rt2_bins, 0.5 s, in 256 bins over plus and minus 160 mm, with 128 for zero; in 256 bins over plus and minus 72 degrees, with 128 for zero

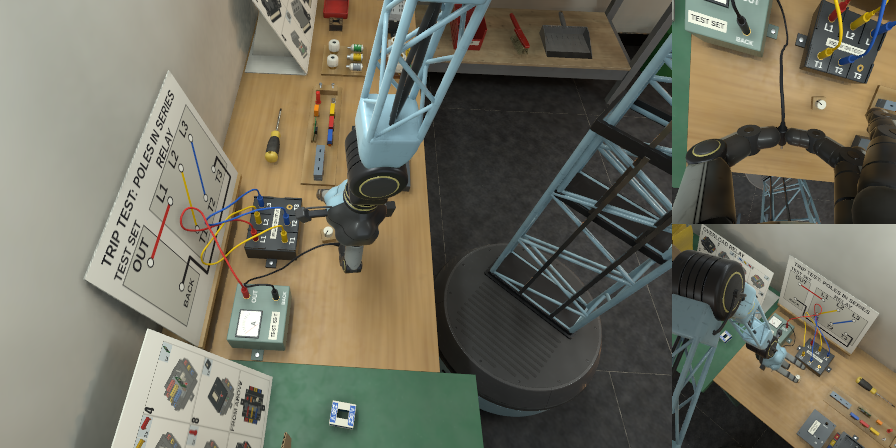R 537 -364 142, 3 -16 -99, -61 -78 11, 5, tips 0 -17 158, 30 111 168, 0 11 160, -30 107 170. Camera 845 -87 872, -38 -37 -85, -70 71 1

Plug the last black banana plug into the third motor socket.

0 111 69 138 112 93 152 254 128 131 127 128 124 130 128 125 126 128 127 129
